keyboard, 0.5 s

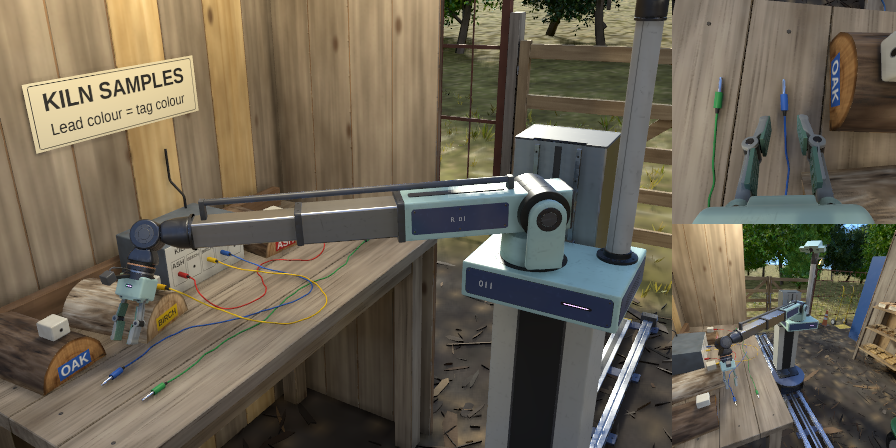R -495 742 1227, -22 85 -47, -91 0 42, 34. Base. Camera 1680, -1 37 93, 100 4 0

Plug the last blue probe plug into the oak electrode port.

> a13 f43 s25 k1
